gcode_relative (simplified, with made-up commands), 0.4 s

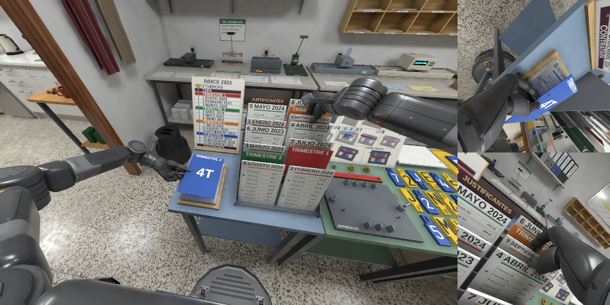R 602 -222 290, 33 -1 -94, 94 -1 33, 13, tips 15 33 124, 23 61 125, 7 61 125, -10 40 66, -21 39 60. L 458 244 69, -3 -100 0, -5 0 100, 0, tips 15 -41 125, 24 -53 125, 6 -53 126, -10 -42 56, -22 -42 51. Base. Head 8 45. Camera 74 12 600, 70 10 -71, 14 -99 0

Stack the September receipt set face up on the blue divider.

T1 G91 G1 X-5.6 Y-0.7 Z-0.9 A0.1 B11.5 C-0.1 S2.1
T1 M100 (thumb) 0.1 6.2 0.0
T1 M100 (index) 0.1 -6.9 0.1
T1 M100 (middle) 0.0 -6.2 0.4
T2 G91 G1 X-0.2 Y-0.3 Z-14.4 A7.6 B-0.1 C0.0 S0.0
